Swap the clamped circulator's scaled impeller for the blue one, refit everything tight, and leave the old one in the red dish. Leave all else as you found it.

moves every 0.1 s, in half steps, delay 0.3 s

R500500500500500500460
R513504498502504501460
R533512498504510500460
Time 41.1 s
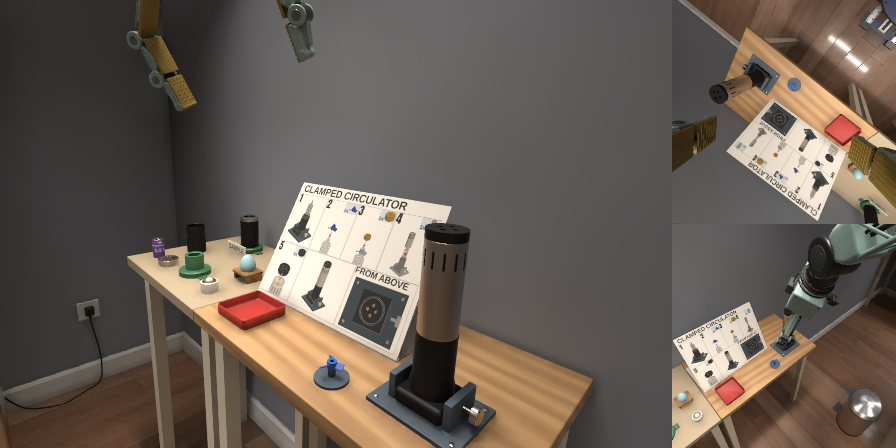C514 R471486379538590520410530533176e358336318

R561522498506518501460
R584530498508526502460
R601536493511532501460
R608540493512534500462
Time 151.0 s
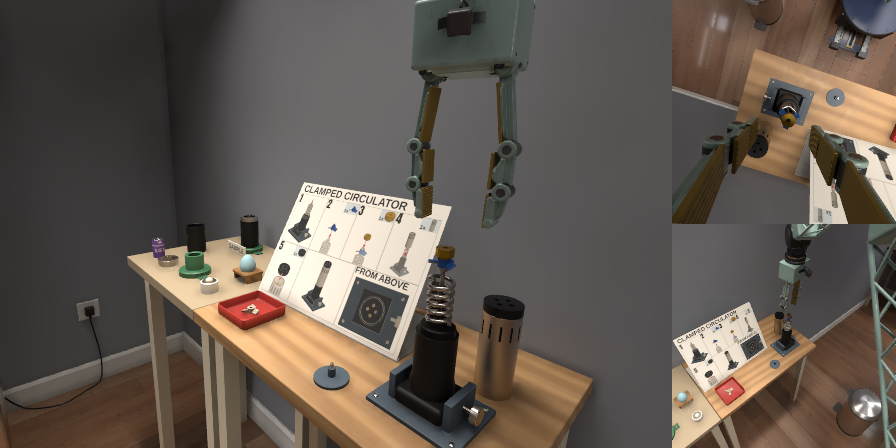C514 R542520374502600501415502552082e445373343

R563514527498422487500
R557520526496420486500
R548530521494420490500
R537538516493420492500
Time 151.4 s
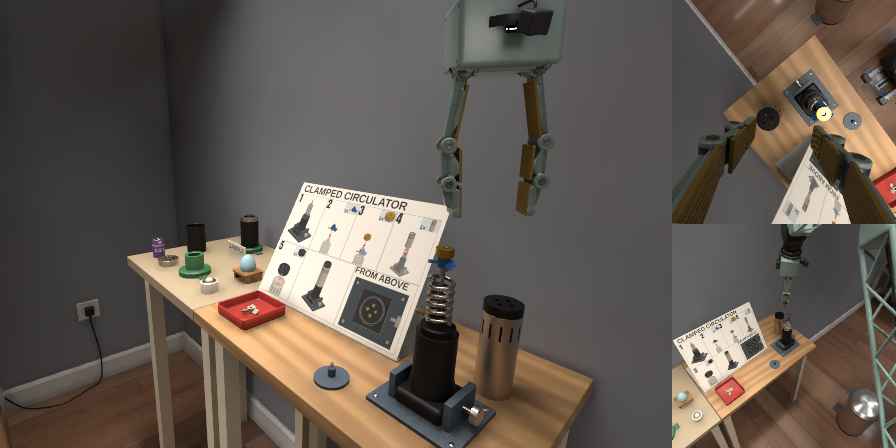C514 R556520380508600502400508497083e450378345

R527548513491418495500
R520554509492418498500
R511560504492420502500
R506566501491422504500
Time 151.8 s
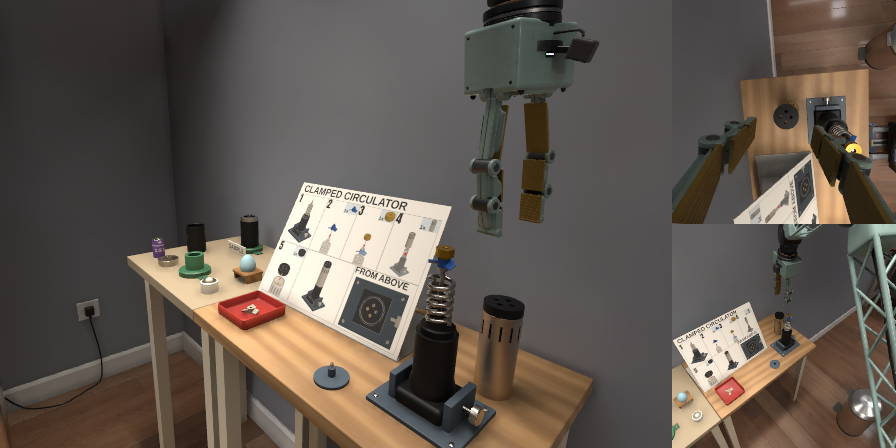C514 R565527384511599504420511442083e457385348

R502566501492422507500
R497566501493424508500
R500560500496434507500
R498546499497448505500
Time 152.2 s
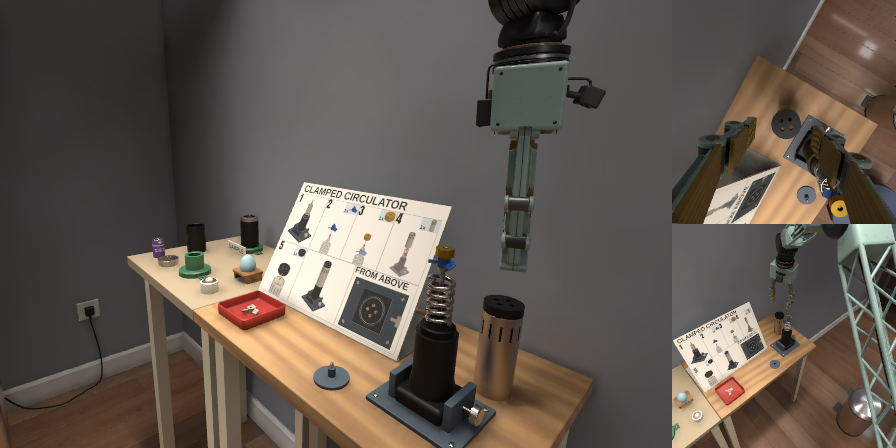C514 R567539385506600502466504406083e465394351

R500524500498472503500
R500508500
R500498500501500498500
hold
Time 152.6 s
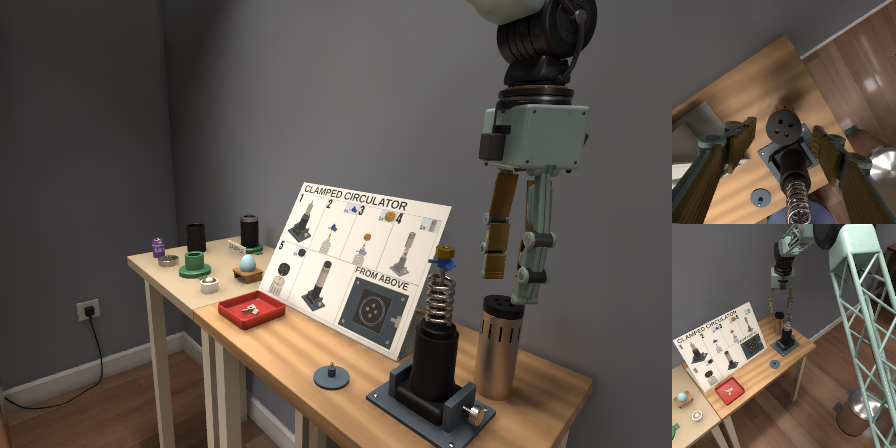C514 R567551384500600500510500400083e471403353

hold
hold
R500502500
R500520500
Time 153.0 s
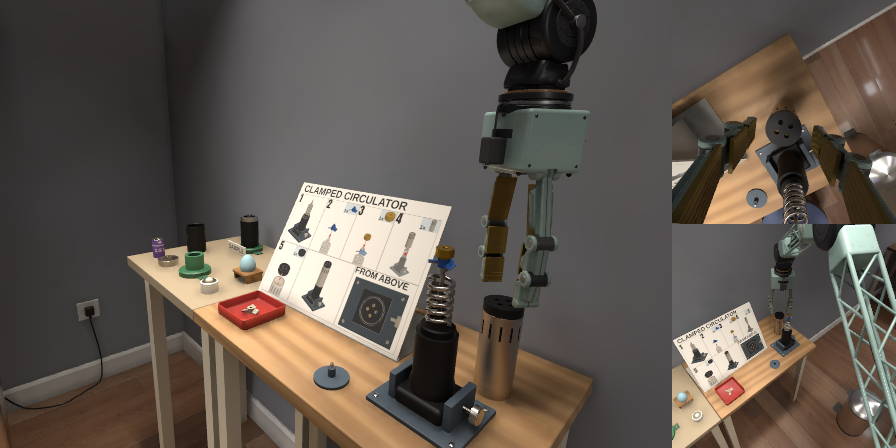C514 R567551385500600500511500401083e472404353

R497540501
R497560501
R498566499
R500560500
R500548500
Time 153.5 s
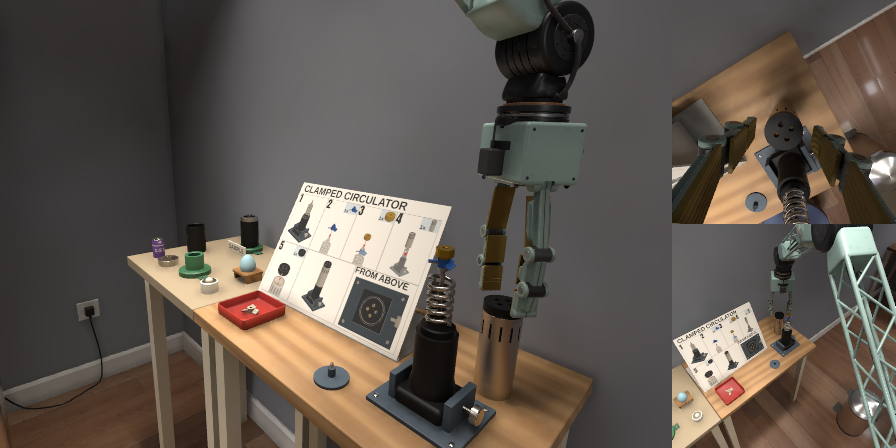C514 R567557385500600500511500401083e473406353

R500534500
R500524500
R500512500
hold
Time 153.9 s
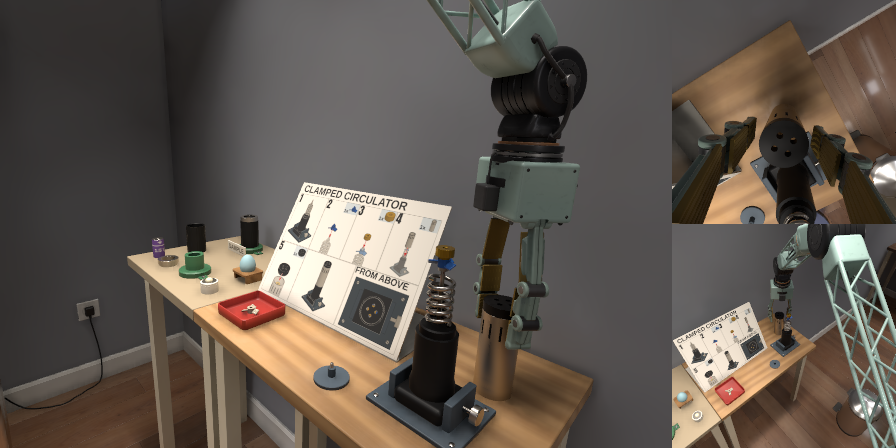C514 R567568385500600500511500401083e477412355

hold
R500500500500500500460
R500500500500500500460
R500500500500500500460
R500500500500500500460
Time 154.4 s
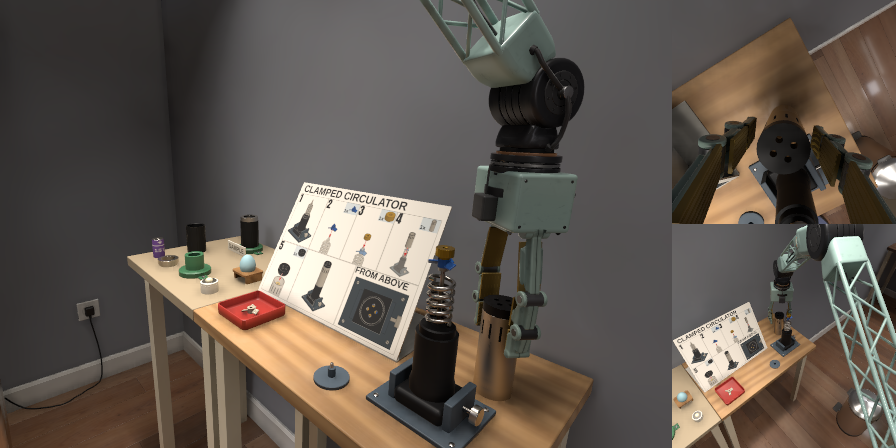C514 R567571385500600500511500401083e478414355

R500500500500500500460
R500500500500500500490
R500500500500500500490
R500500500500500500490
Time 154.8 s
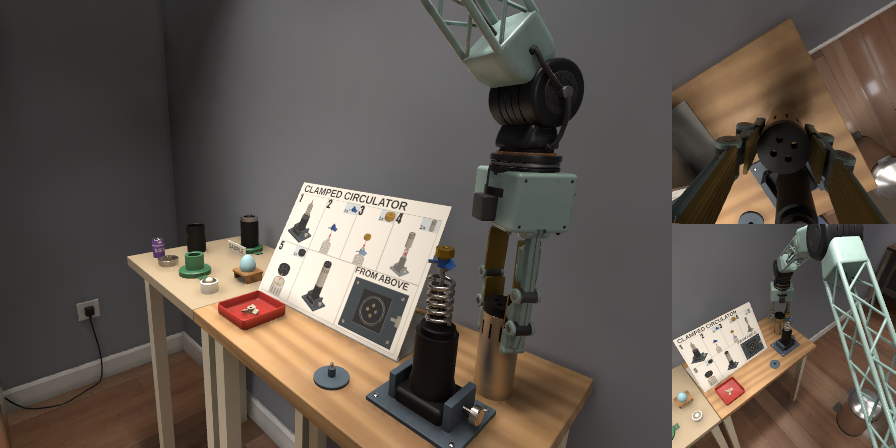C514 R567571384500600500511500401057e478414355

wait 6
R500502500
hold
hold
R500482500500494500500
R500458500500486500500
R500428500499462497500
R502414501501436494500
R500406500500422493500
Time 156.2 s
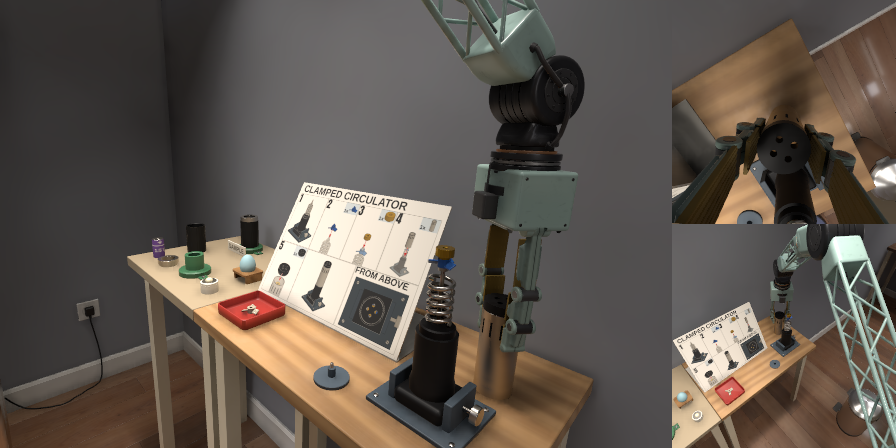C514 R567569384500600500514500401056e478413355

R500406500499420495500
R500406500497422494500
R502406501497422494500
R500404500495420493500
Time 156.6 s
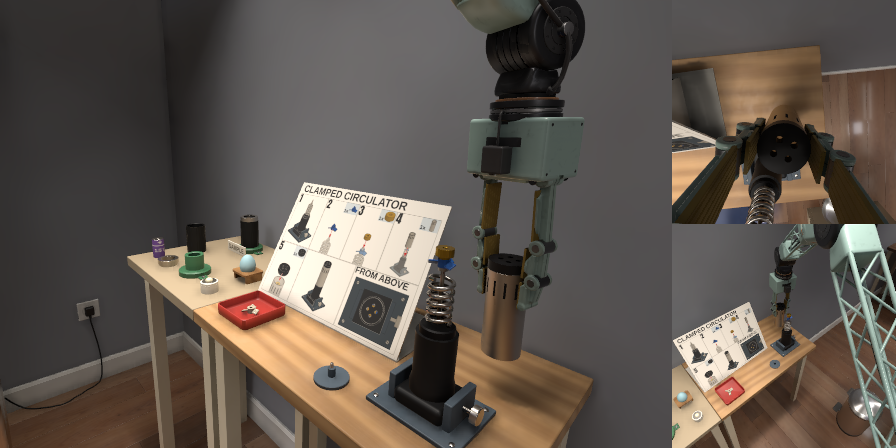C514 R567551384505600502557498418056e471402353

R502404501495420493500
R500406500493420492500
R500408500493420492500
R497410498492420493500
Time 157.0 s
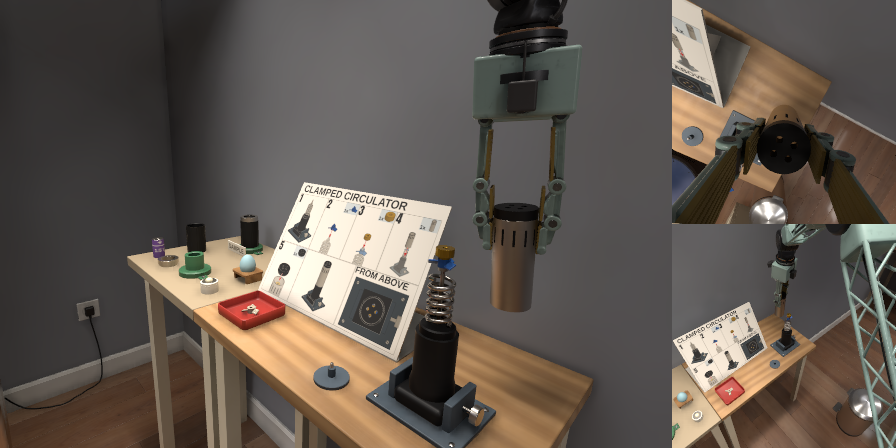C514 R567531385510600503593492463056e462391350

R493416496492422493500
R482428492490422497500
R468440487488420498500
R455458481487420502500
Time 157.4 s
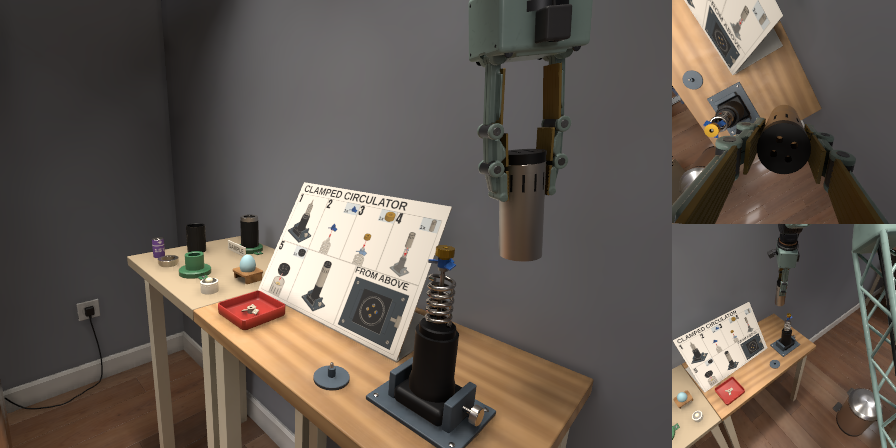C514 R567512384513599504597486521056e453381347

R442472476488422505500
R434486471488424509500
R426496469488424514500
R424504468489424515500
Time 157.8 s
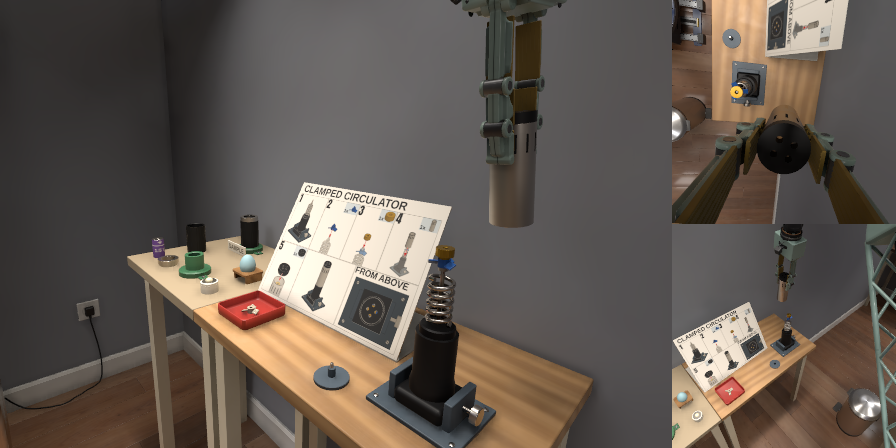C514 R559501381513599504568488572056e445374344

R430512469491426516500
R452524479493438512500
R476532489496452507500
R493528496497474505500
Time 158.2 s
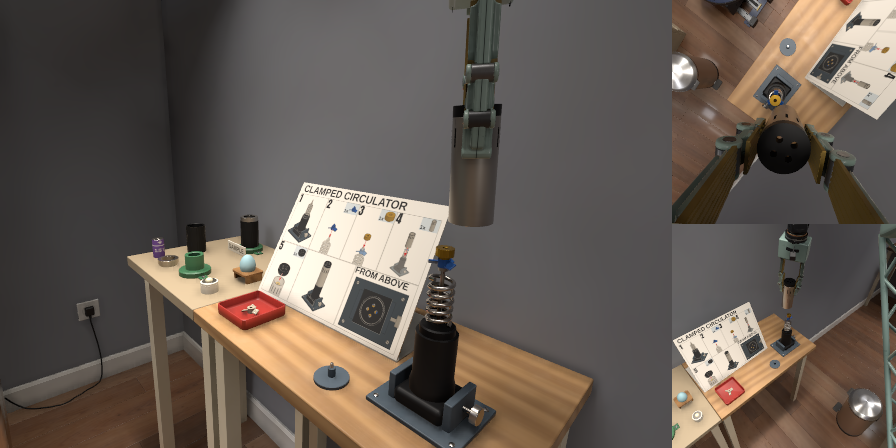C514 R544500375505600502520497598056e438367341

hold
hold
hold
R500518500
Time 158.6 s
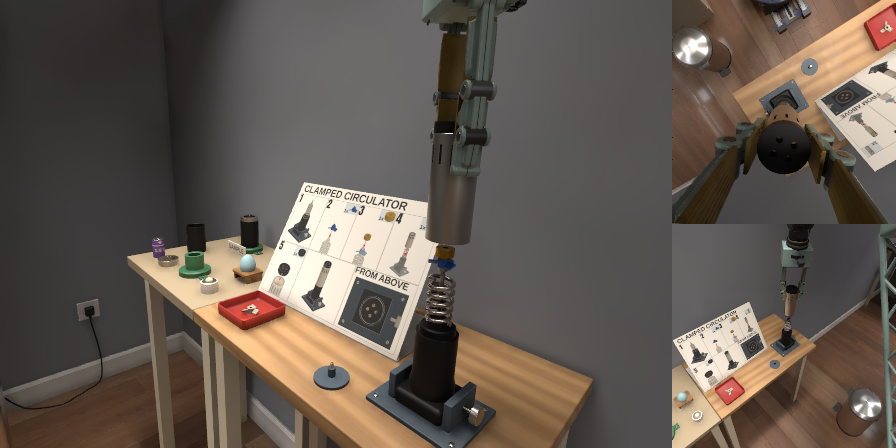C514 R539505373500600500491500600056e438367341

R500538500
R500558500
R500564500
R500568500
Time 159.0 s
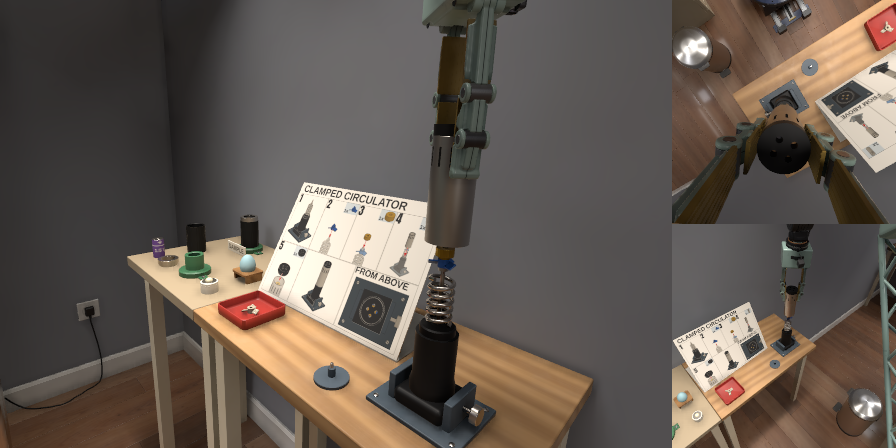C514 R539506373500600500491500600056e439368341

R500568500
R498568499
R500564500
R500550500
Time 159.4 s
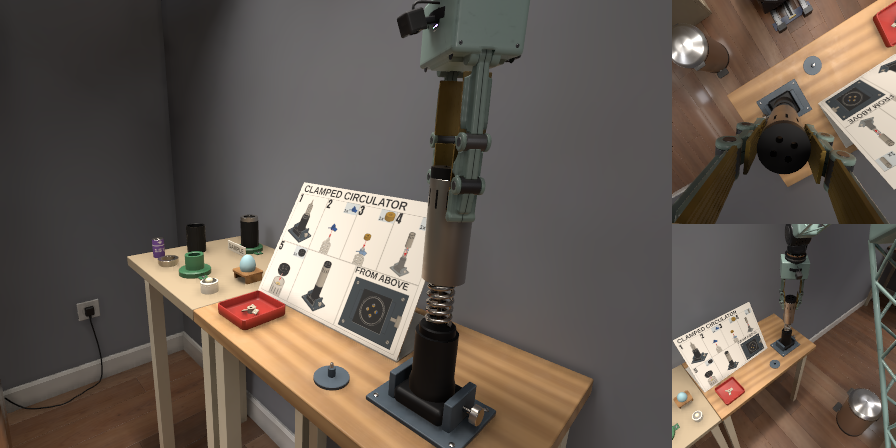C514 R539521373499600500491500600056e444372343

R500538500
R498524499
R500518500
R500518500
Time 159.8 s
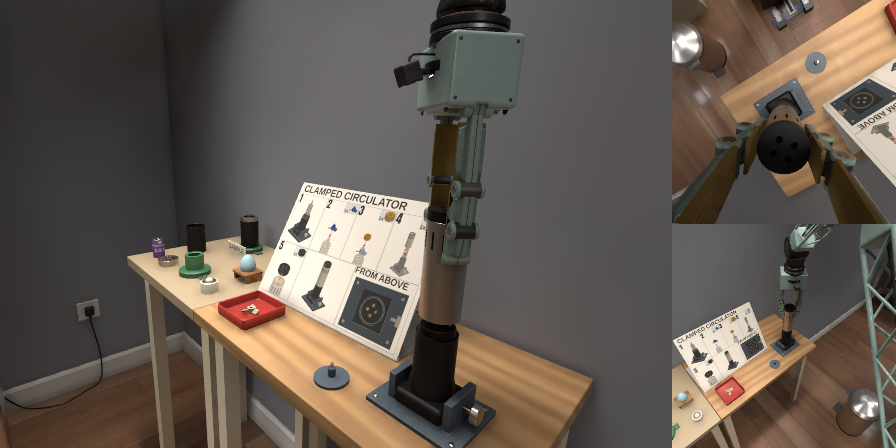C514 R539534373499600500491500600056e449377345

R499516502
R500510500
hold
R500504500
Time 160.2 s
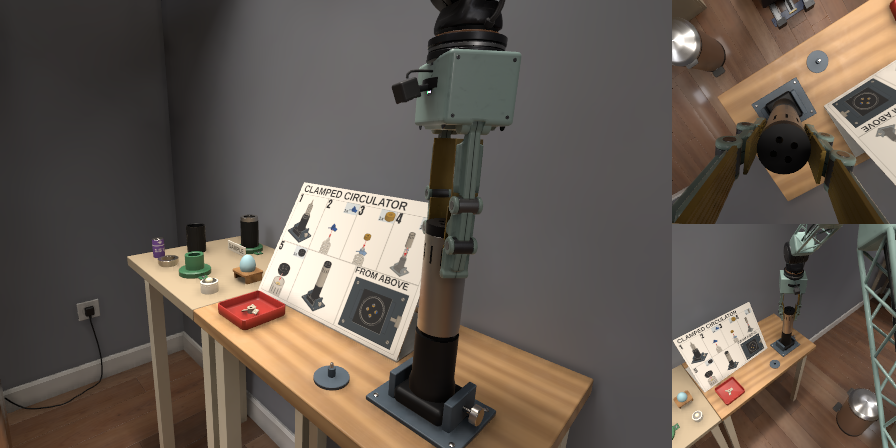C514 R539538373500600500491500600056e451379345

hold
R500504500500504500500
R500504500500532500500
R500504500500566500500
R500504500500582500500
R500504500500584500500
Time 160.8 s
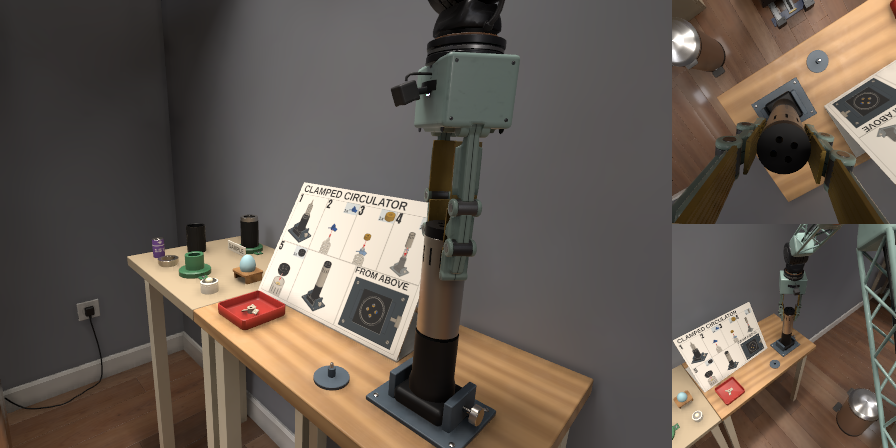C514 R539538373500600500492500600056e452379345

R500504500501586498500
R500504500501586498500
R500504500500586500500
R502504501502586501500
